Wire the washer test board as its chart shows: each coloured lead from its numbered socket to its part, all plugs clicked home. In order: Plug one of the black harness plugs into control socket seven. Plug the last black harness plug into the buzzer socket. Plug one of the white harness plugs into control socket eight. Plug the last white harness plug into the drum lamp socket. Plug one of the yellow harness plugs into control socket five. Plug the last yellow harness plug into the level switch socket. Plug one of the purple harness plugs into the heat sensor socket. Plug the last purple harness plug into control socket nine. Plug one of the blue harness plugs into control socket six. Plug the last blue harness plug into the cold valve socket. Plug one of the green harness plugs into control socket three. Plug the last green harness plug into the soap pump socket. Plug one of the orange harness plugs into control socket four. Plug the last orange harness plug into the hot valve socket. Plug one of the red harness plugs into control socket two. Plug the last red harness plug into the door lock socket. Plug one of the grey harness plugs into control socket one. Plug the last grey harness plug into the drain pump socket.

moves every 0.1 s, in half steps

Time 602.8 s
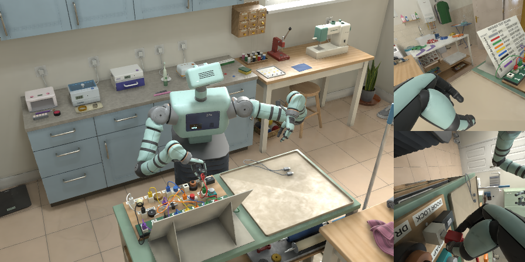C533 R497812622531582451587497549006t513527604i513553605m506537555e418824654 L594769641450586492484500599016t513481605i512441605m505464562e631785717

R493506510483500493500t501508498i501491498m500500499
R495504507491500496500t502509497i502490497
Rt502510497i502489497m500500498
Rt502511496i502488496
hold
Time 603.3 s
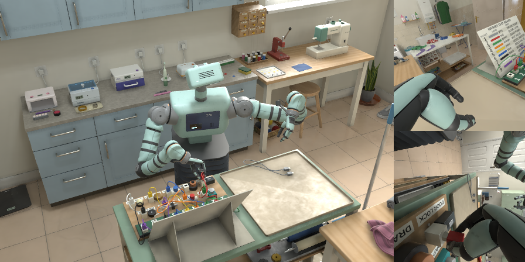C533 R497813622532578446587498549005t513527604i513553605m506537553e418828658 L594769641450586492484500599016t513481605i512441605m505464562e630785716

hold
Rt503511497
hold
hold
hold
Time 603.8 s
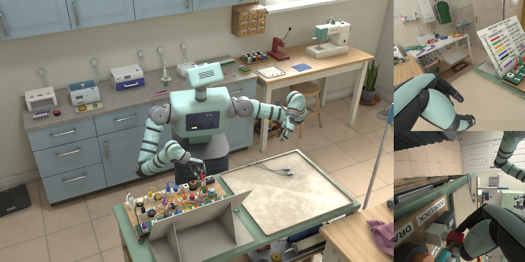C533 R497813623532578446587498549005t513527604i513552605m506537553e418828658 L594769641450586492484500599016t513481605i512441605m505464562e630785716

hold
R496498498506504496500t502514496i502487496
R494498498514508493500t503518494i503483494
R494500498517510492500e505508509
R494500498516510494500i503482493
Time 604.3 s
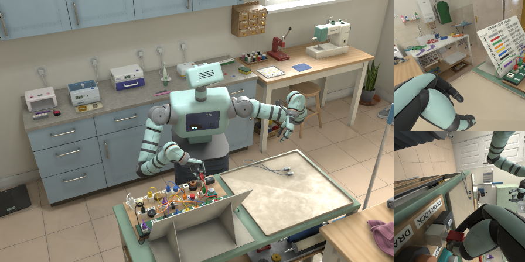C533 R496813622533581452589489544004t513528604i513553605m506537553e419828659 L594769641450586492484500599016t513481605i512441605m505464562e630785716

R496500498508506501500i503481493
R500502500498502510500
R502502501490500513500
R502504501485500511500
R500504504484500502500
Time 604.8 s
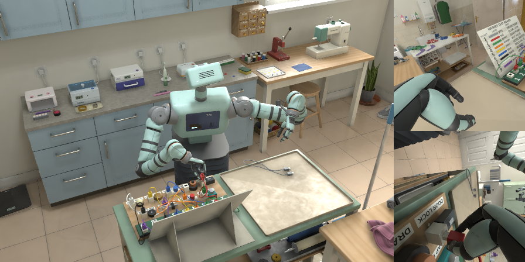C533 R497813622527580446591499542004t513528604i513553605m506537553e419827656 L594769641450586492484500599016t513481605i512441605m505464562e630785716

R499506508486500492500
R495506507492500488500
R493506506498500488500e509528536
R495506502503500493500
R496506498506500496500
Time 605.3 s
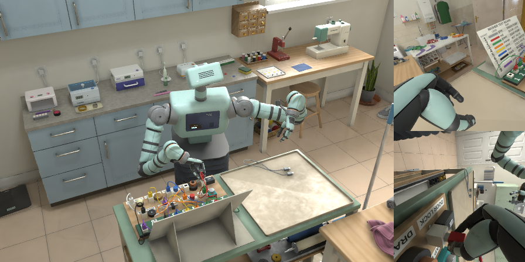C533 R496814623533575443590492543004t511528604i513553605m506537553e420832664 L594769642450586491484500599016t513481605i512441605m505464562e630785716

hold
R501504498t506517494i503482493
R500502500499500502500
hold
hold
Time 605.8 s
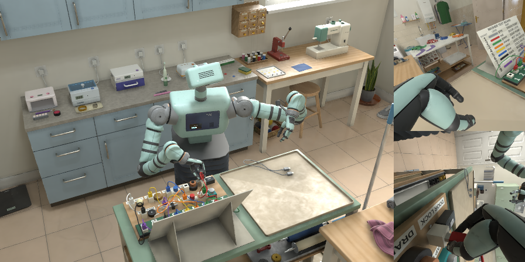C533 R496814623533576443590492542004t512528604i513552605m506537553e420832664 L594769642450586492484500599016t513481605i512441605m505464562e630785716

R497498501
R497494501504500500500
R500492500517500496500
R501492498529500493500
R497494497533500490500t503512496i502488496
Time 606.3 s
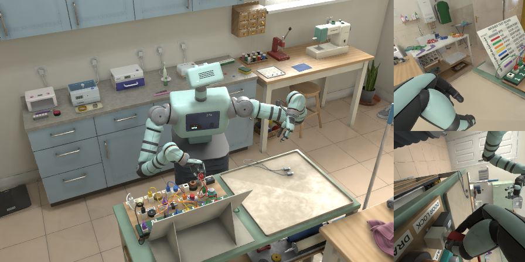C533 R497813623536582456590483541005t516527604i513552605m506537553e419830661 L594769641450586492484500599016t513481605i512441605m505464562e630785716

R495496496530500491500t501507498i501493498
R496500498518500494500
R497502501t500508498i501492498
R497502501i501491497
R496502498t501510497i502488497
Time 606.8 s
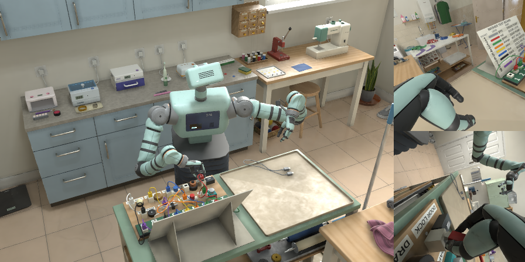C533 R497814623539585465589476538005t515527604i513553605m506537553e417829660 L594769641450586492484500599016t513481605i512441605m505464562e630785717

R494500498499500502500t501512496i502486496e506504500
R496500498498500506500t501514496i502484495
R501502498495500513500t501514495i503482493
R504502500490498518500t501516494i503480492
R504500502492498514500i504480492
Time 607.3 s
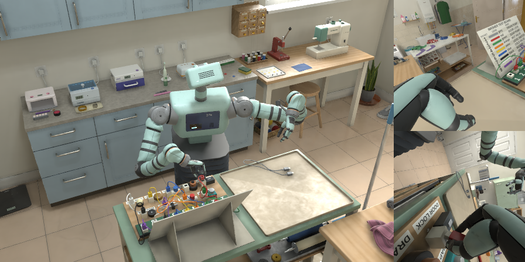C533 R497814622532587462590484540004t515528604i513553605m506537553e418827657 L594769641450586492484500599016t513481605i512441605m505464562e630785716

R500500500494500508500
R499502502491500501500
R496504505486500496500
R495504507483500493500
R492506508483500493500
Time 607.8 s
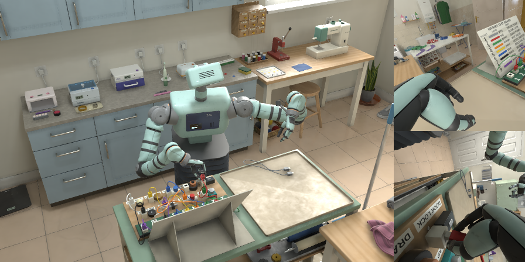C533 R497814622532582452590488541004t513529604i516553606m506537553e419828659 L594769642450586492484500599016t513481605i512441605m505464562e630785716

R492506508483500493500
R495508507483500493500t504515494e512530538
Re512522527
hold
Rt507516494
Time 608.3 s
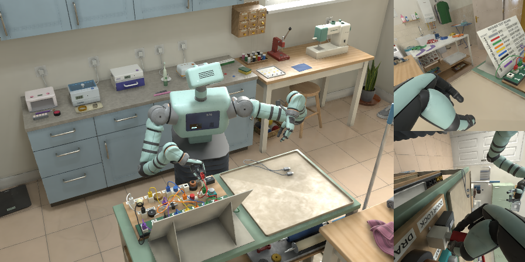C533 R497814623536576446590488542004t512529603i516553606m506537553e420833665 L594769642450586491484500599016t513481605i512441605m505464562e630785716

hold
R496500500
R497478501499502502500
R500448500499504502500
R506414500506510502500t505513495i500483493e499436419
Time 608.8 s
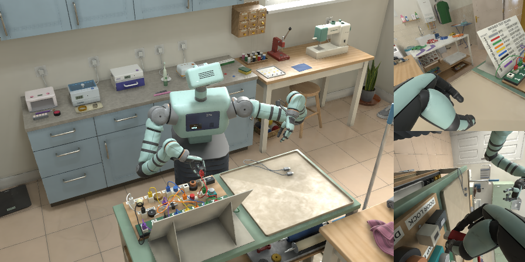C533 R497807623533577445591489540004t516528604i516553605m506537553e419830660 L594769641450586492484500599016t513481605i512441605m505464562e630785716

R515394500511518505500t502508498i498489496e509406397
R529400499518532508500t500506498i498491497e516386396
R538418499527542509500t499507498i500492498e526376409
R540440497530546506500t499509498e534388430
R540458497531548504500t499511497i501490497e538406451
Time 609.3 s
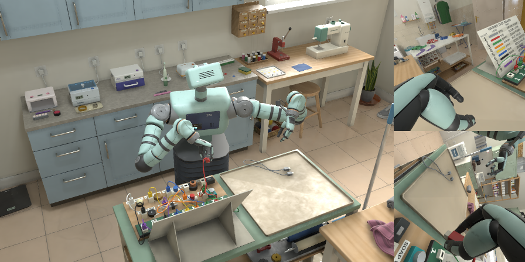C533 R506786622509590456600491503006t516527604i513553605m506537553e424799634 L594769641450586492484500599016t513481605i512441605m505464562e630785717

R543470496532548502500t500513496i502487496e542420463
R545478495531546498500t500514495i502485495e543432475
R547484496532546496500t500516494i503484494e545446482
R547486496531546494500t500518493i503482493
R547490496530546491500
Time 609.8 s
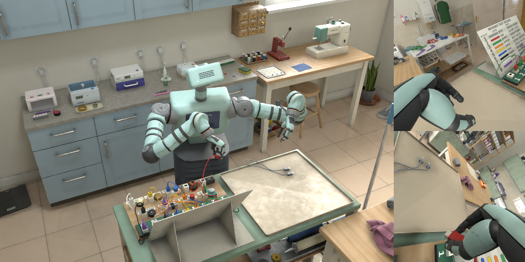C533 R519781621497599484591496458005t516528604i513552605m506537553e436779627 L594769641450586492484500599016t513481605i512441605m505464562e630784717

R547494496531544489500t500517494
R547496496530544486500
R548498494527544483500e541494500
R547502496526544480500e536504502
R546506498524544480500e535506504
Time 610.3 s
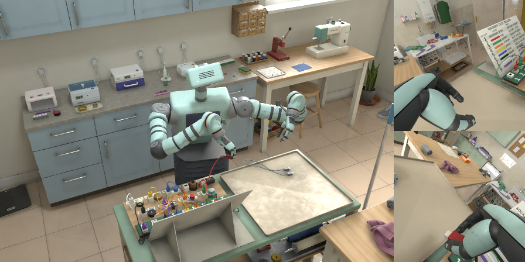C533 R533781620510599510565501424005t516528604i513552605m506537553e446773627 L594769641450586492484500599016t513481605i512441605m505464562e631785717

R546510498523542477500
R546514498522542474500
R544522499520544474500
R544528499516542472500t499517494
R544540499512542471500
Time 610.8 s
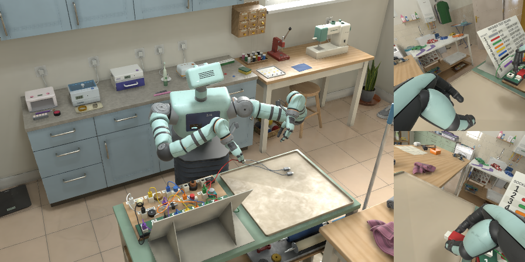C533 R547787619539590518530506405005t515528604i513552605m506537553e454777628 L594769641450586492484500599016t513481605i512441605m505464562e630784717

R543556501511542470500
R540580502509540469500
R538602503506538470500
R531608504502530475500
R522604505501522483500
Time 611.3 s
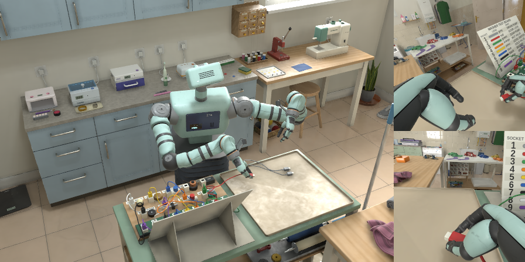C533 R558811619564576506499509400005t513527604i513552605m506537553e459797634 L594769641450586492484500599016t513481605i512441605m505464562e630784717

R511586505500514489500
R503562503
R498532504499502497500t501514495i503484494
Rt501509498i502490497
Rt500507498i501492497
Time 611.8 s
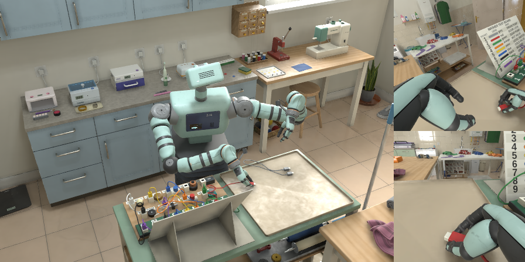C533 R559822619567574503494509401006t513527604i513552605m506537553e458806639 L594769641450586492484500599016t513481605i512441605m505464562e631784717

R499498502t501507498
Rt501508498
Ri501492498
hold
hold
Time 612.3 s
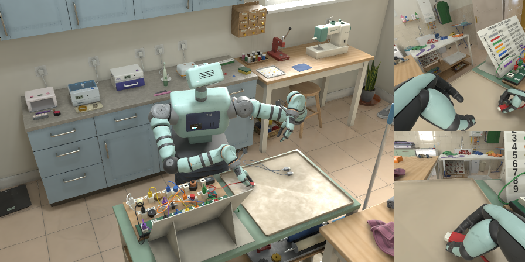C533 R560823619567574503494509401006t513527604i513553605m506537553e458806639 L594769641450586492484500599016t513481605i512441605m505464562e631784717

R497506503
R498516504
R499514502
R497508501
Rt502509497i501491497
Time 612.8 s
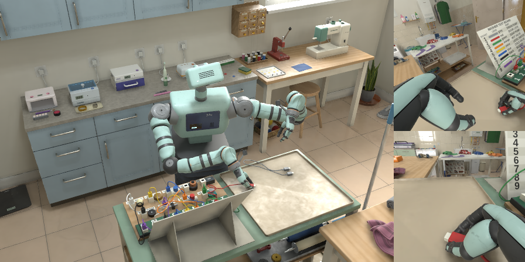C533 R560825619568574502495508400006t513526605i513552605m506537553e458808640 L594769642450586491484500599016t513481605i512441605m505464562e630784716

Rt502512497i501489497
Rt503514496i502488496
Rt502515495i502486495
Rt502517494i502485494
Rt502519493i502483494
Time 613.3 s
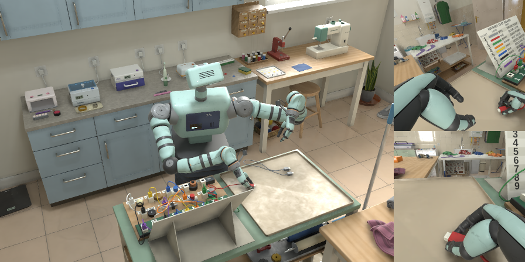C533 R560825619568574502494508400005t514527605i513552605m506537553e458808640 L594769641450586492484500599016t513481605i512441605m505464562e630785716

hold
hold
Ri503483493
hold
hold
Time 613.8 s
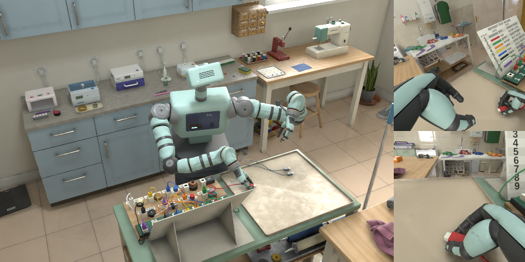C533 R560825619568574502495508400005t514527604i513551605m506537553e458808640 L594769641450586492484500599016t513481605i512441605m505464562e630785716

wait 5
Rt502516494i502486495
Rt501507498i501494498
Rt500499500i500501500
Rt500499500
Rt500499500i499502500
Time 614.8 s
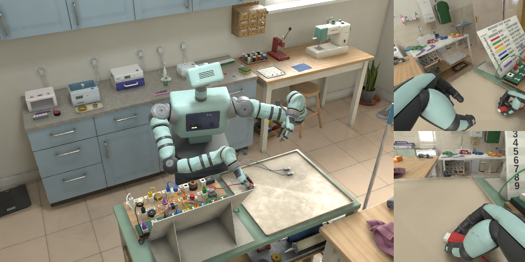C533 R559825619568574502495508400007t513525605i513552605m506537553e458808640 L594769641450586492484500599016t513481605i512441605m505464562e630784716

Rt500499500i499503500
Rt500496500i499506501
Rt500495500i499508501m500499504
Rt500495499i499510501m500500505
Rt500498499i499511501m500500506
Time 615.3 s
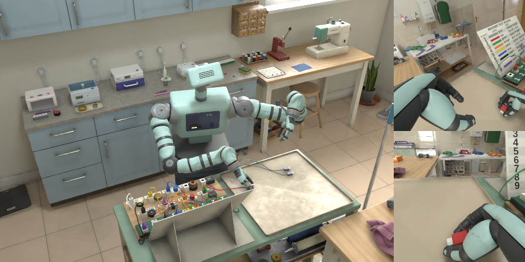C533 R560825619568574502495508400013t513520605i514553604m506537555e458808640 L594769642450586491484500599016t513481605i512441605m505464562e630784716

Rt500501500i499512502m500500505
Rt500501500i498511501m499500504
Ri498511501
R487490499m500500502
R472474499i498510501e479492489
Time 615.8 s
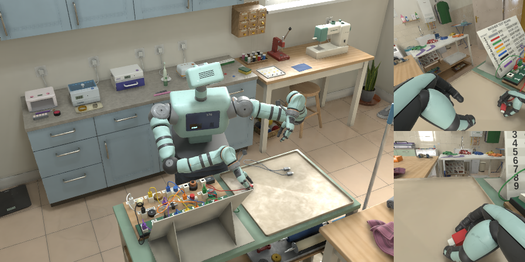C533 R559825619567574502494508400018t513519604i513564605m505537562e457808640 L594769641450586492484500599016t513481605i512441605m505464562e630785716

R454456500500498496500i499501500e461490484
R443444502497496492500i501494500e445492486
R442456504493494482500i501492500e431506495
R448474506490492472500
R465498507493490471500
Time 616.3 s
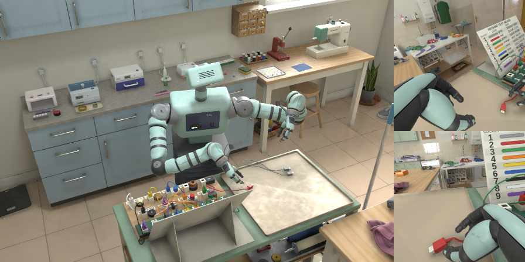C533 R545814619577564502499504400017t513519604i513561606m505537562e441809638 L594769642450586491484500599016t513481605i512441605m505464562e631785717

R482516506493492475500
R500530504495496485500i500499500
R513534505
R513522505
hold
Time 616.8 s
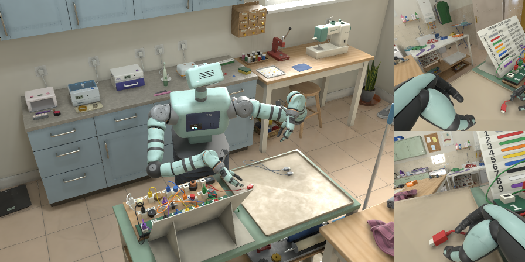C533 R546821620583555503503501400016t513519604i513559606m505537562e436816643 L594769641450586492484500599016t513481605i512441605m505464562e630785717

hold
R497498501
R497498501500498500500
R499492497500492500500
R501488492499484502500e487464475
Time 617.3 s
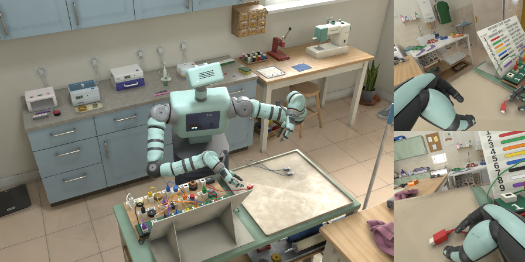C533 R546821620583555504505501400016t513519604i513559606m505537562e436815642 L594769641450586492484500599016t513481605i512441605m505464562e630785716

R501486487498474504500
R501484483498464506500
R501484481498460506500
R502486479498458506500
R502490479498456506500
